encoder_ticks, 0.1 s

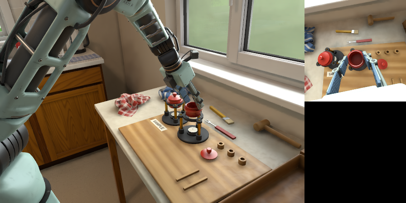R joints 43 39 58 105 -67 38 -123, 642 -12 166, 49 -5 -87, -10 -99 0, 56. Torso joints 324. Camera 37 -474 529, 60 68 -42, 73 -68 -8
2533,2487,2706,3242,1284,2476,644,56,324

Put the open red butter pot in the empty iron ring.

2527,2491,2698,3244,1275,2470,652,51,324
